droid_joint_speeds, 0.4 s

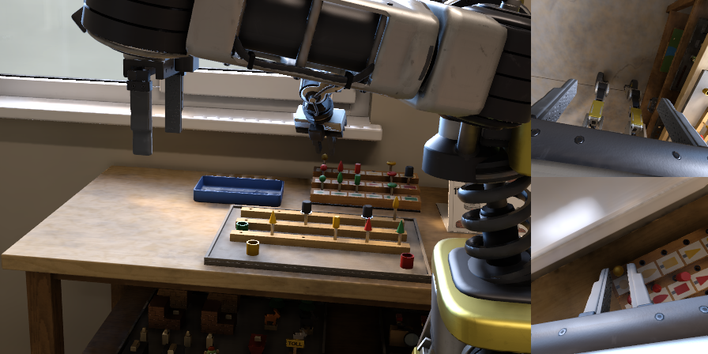R joints 46 91 -82 68 -119 56 -80, 251 -770 106, -12 -59 -80, -98 20 0, 22. L joints 101 27 -86 104 -78 97 -102, 399 64 314, 0 0 -100, 0 -100 0, 110. Torso joints 459. Base. Camera 148 847 502, 14 -95 -28, -99 -16 4

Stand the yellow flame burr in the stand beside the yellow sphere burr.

[0.24, 0.56, -0.36, 0.93, -0.03, -0.06, 0.20, 0.80, 0.00, 0.00, 0.00, 0.00, 0.00, 0.00, 0.00, 0.00, -0.001, 0.000, 0.000, 0.000]
